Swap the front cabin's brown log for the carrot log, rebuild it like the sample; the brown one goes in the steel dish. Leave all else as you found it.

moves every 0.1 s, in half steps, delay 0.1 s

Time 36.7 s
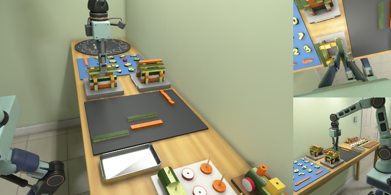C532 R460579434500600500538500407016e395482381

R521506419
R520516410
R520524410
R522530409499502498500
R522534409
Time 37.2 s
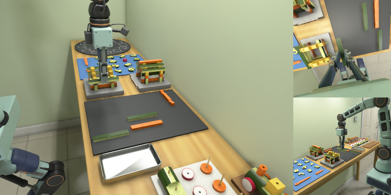C532 R465582413499600501537501407016e391481377

R520538410
R521540412
R521542412498502501500
R520540415
R515540434
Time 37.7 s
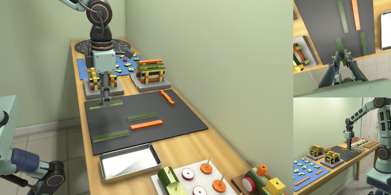C532 R471592388499600501536501407016e395482373

R510538457
R505534481
R501530495
R500524500
R500518500
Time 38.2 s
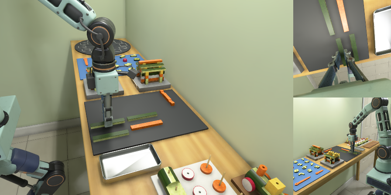C532 R474602377499600500535500406016e401484372

hold
R498504501
hold
hold
R498504501500500500514
hold
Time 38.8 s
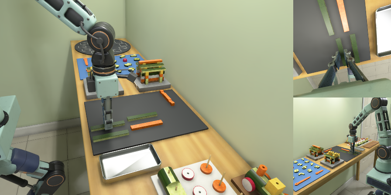C532 R474604377500600500535500406016e402484372

hold
hold
R501490502
R503476501
R498466508
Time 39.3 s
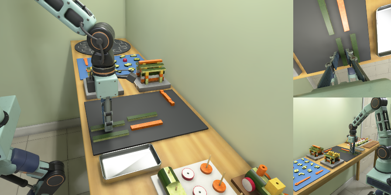C532 R474604378500600500535500406030e402484372

R492464523
R487464546
R482464570
R475464586
R475464590
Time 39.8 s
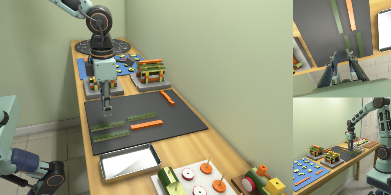C532 R471594387500600500535500406030e395482373

R475464593
R475468590503498501500
R474470591
R475472590
R476476592500498500500
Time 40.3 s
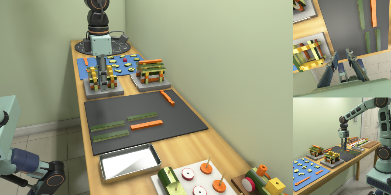C532 R465586410500600500536500407030e391481377

R476480592
R475486590
R474494591
R475500593
R475502590
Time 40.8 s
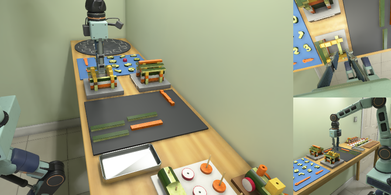C532 R458580435500600500537500407030e394483383

R479504576e527512524
R485508555502498499500
R493508532
R496506514
R499504503
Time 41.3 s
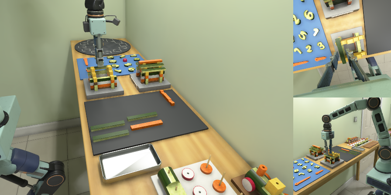C532 R452582456500600500537500407030e400485389

hold
hold
hold
R501512497
R501522497
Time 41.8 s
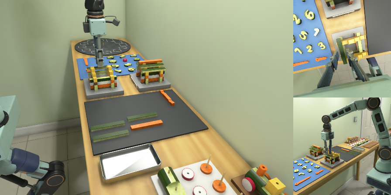C532 R452582456500600500538500407030e400485389

R499518498
R500508500
hold
hold
R500500500500500500483
hold
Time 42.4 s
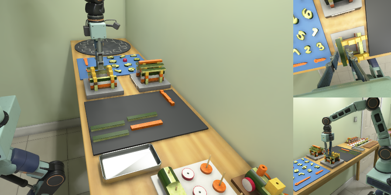C532 R452586456500600500538500407030e401486390

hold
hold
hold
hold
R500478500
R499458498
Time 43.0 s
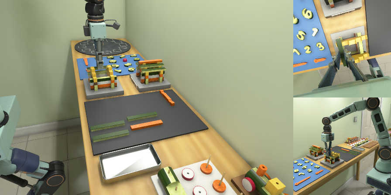C532 R452586456500600500537500407016e401486390

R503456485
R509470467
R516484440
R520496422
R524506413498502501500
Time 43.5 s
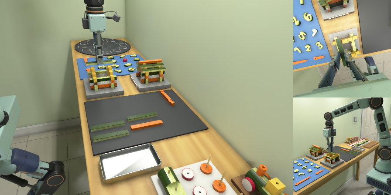C532 R454577448500600500538500407017e396483385

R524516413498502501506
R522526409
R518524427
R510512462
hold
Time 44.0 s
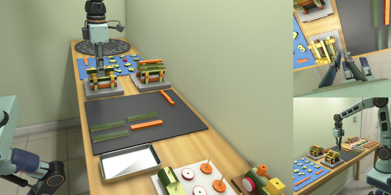C532 R460581427500600501537501407013e391481378

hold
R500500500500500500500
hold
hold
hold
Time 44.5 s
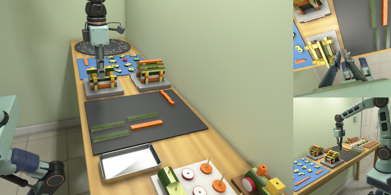C532 R460582424500600500537501407013e391481378

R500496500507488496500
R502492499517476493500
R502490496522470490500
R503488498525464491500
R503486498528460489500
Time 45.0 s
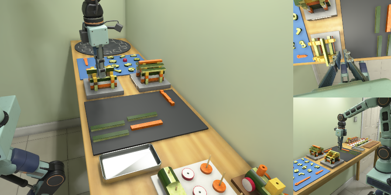C532 R461580424504599511550508414013e386480375

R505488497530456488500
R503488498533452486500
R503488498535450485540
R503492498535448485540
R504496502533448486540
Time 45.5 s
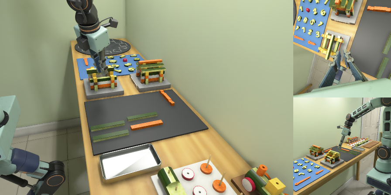C532 R462577423505591542582520447016e380480372

R503498505535448485540
R499498507534448483540
R499502510532450484540
R496508514532452487540
R496510516530458488540
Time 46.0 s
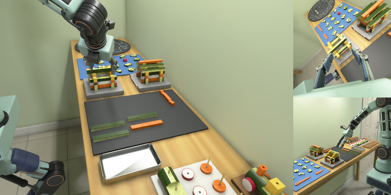C532 R462576424490573567599516498081e393481371

R492512518527462487532
R490514519524466489500
R491516521518470492500
R492516523510482494500
R491516524
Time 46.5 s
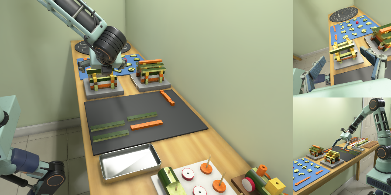C532 R460579429473558576595503532127e410487370

R488516523
R491516521
R492514518500500500500
R493512516
R495510512
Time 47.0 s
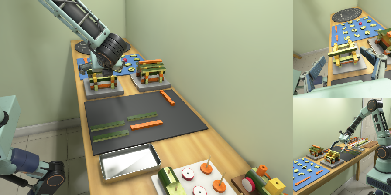C532 R458584435469556577593500537127e412488372

R497508511
hold
hold
R500500500
hold
hold
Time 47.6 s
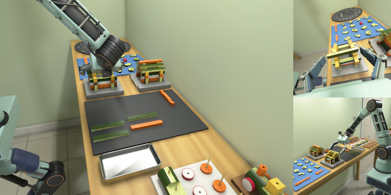C532 R457585438469557577593500537128e413488372

R500500500500500500480
hold
hold
hold
hold
hold
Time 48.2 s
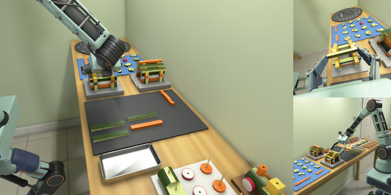C532 R457585438470557577593500537112e413488372

hold
hold
R500496500
R500490500
R501482497494500497500
R501476495485500495500
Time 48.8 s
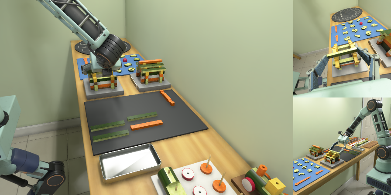C532 R457584438470557577593500537110e412488372

R502472487476500491500
R504470479468500488500
R508472466462500485500
R513480451455500482500
R517492433447502480500
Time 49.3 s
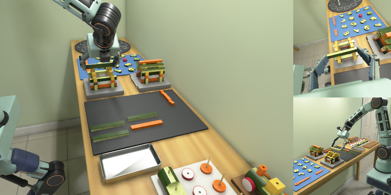C532 R458577433476576560593500537110e399483374

R519506420441502478500
R525522410439500477500
R525538403436500477500
R524552408439500477500
R521562416440500476500
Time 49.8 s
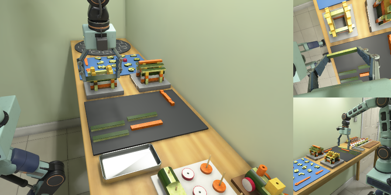C532 R464581410495599510593501536110e389481375

R518568427444500479500
R515566441448500481500
R509560460456500484500
R506556474464500486500
R502544483473500490500
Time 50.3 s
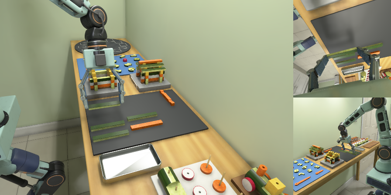C532 R469597392514592463594500535110e397483381

R500534491480500493500
R498522497489500497500
R499516498
R499510498
R500506500
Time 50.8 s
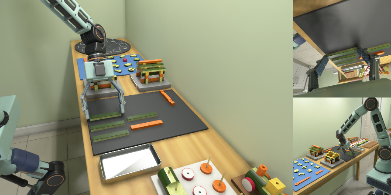C532 R469606390519584449594500535110e404486388

hold
hold
hold
R498500501500500500517
hold
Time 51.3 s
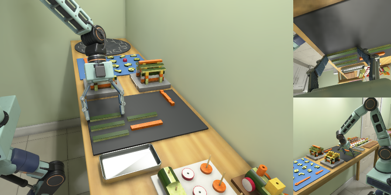C532 R469606390519584449594500535110e405487388

R500500500
hold
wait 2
R498498501
R498492504
R498484508503500501500
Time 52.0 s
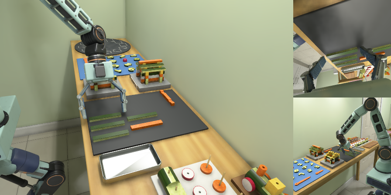C532 R469606390519584449594500535127e404487388

R497476511505500501500
R497468515509500504500
R497458523512498505500
R496452530515500505500
R497448539515500505500
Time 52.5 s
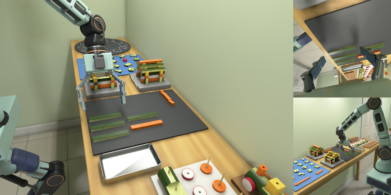C532 R468598394517588455593500536127e399484384

R497444552516500507460
R496444566516500507460
R496444578517500506460
R495448588518500508460
R493456594518500508460
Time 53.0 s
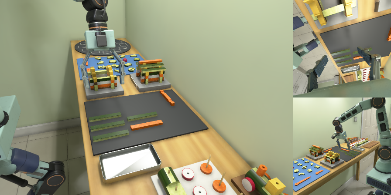C532 R467583410512594469593500536107e394483382

R494466595517500506460
R493474594517500506460
R494484586517500506466
R495490576517498506500
R495498563517498506500
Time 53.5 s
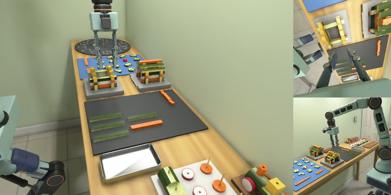C532 R466574435506599485593500536035e399485387

R496504546515500505500
R497508534514500504500
R498510524511500503500
R497510515508500502500
R499510510505500501500
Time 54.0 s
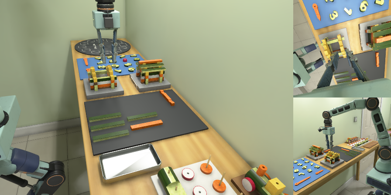C532 R464575448501600498593500536030e403486389

R499510503
R500508500
hold
hold
hold
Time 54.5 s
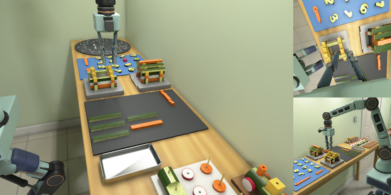C532 R464577449500600500593500536030e403486389

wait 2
R500514500
R500530500500498500500
R502536499
R500532500
R499518498
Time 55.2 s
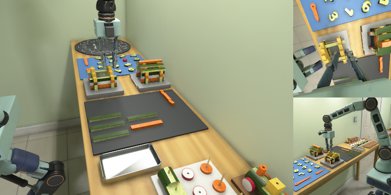C532 R464582449500600500593500537030e404487389

R500508500
hold
hold
R500500500500500500481
hold
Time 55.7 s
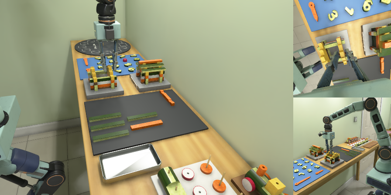C532 R464585449500600500593500537030e405487390

hold
hold
hold
hold
R500488500
R501476497
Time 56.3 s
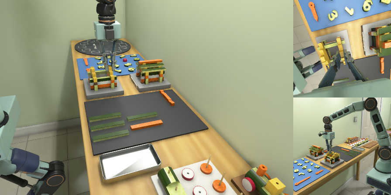C532 R464585449500600500593500537014e405487390

R510474490
R525482479
R543490462
R558498448501502502500
R566506442
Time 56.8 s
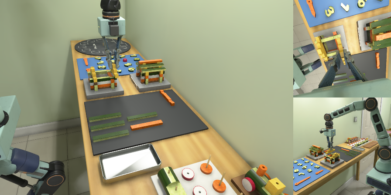C532 R471580443500600500593500537014e405487388

R565516440
R565524440
R565532440499502498500
R566536442
R562540446
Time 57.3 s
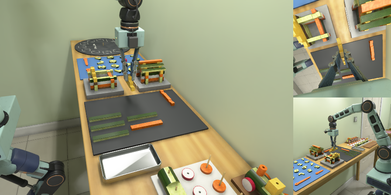C532 R489586426499600501593500536014e415490385

R549542456
R531540473
R514538488
R504536495
R500526500
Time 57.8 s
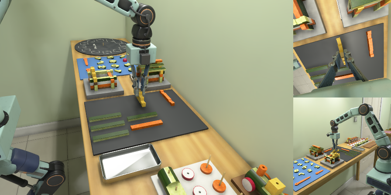C532 R499596418500600501594500535014e424495384

R500518500
R500508500
hold
hold
R500502500498500501516
hold
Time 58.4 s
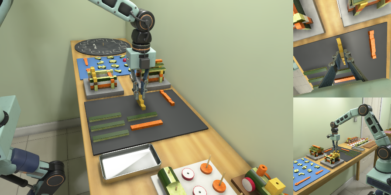C532 R499600418500600500594500535014e425496384

R500502500500500500500
hold
hold
hold
R500494500
R500482500
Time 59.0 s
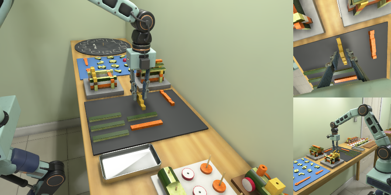C532 R499600418500600500594500535030e425496384

R500470500
R500462500
R491462505
R479462512
R459464521
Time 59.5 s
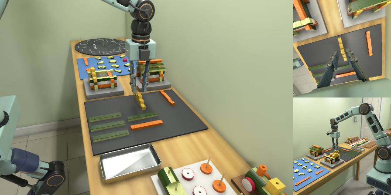C532 R498592418500600500594500535030e422494383

R438466528
R424466536
R421468538
R421472538
R420476537
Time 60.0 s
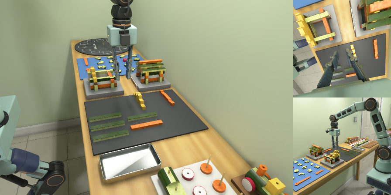C532 R479582427500600500594500535030e409487383

R418478538501498502500
R419482539
R421488538
R421494538
R431496532
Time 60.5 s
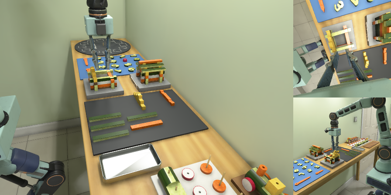C532 R457577438500600500593500536030e394482382

R453500522
R471504514
R490504506
hold
hold
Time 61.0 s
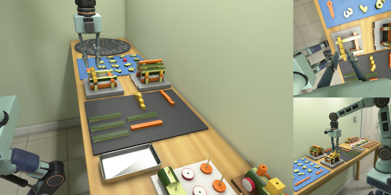C532 R447578442500600500593500536030e389481381

hold
R503514501500498500500
R503526501
R500530500
R500526500
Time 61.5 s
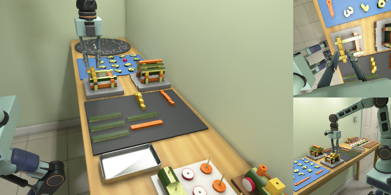C532 R448581442499600500593500537030e391482382

R500518500
R500510500
hold
hold
R500500500499500498481
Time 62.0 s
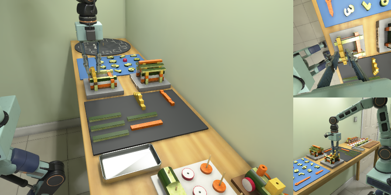C532 R448585442500600500593500537030e392482382

hold
R500498500500500500500
hold
R500500500
hold
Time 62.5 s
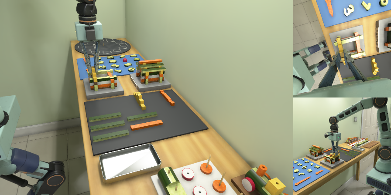C532 R448585442500600500593500537014e392482382

hold
hold
R500486500
R502474499
R513472490
R527478478
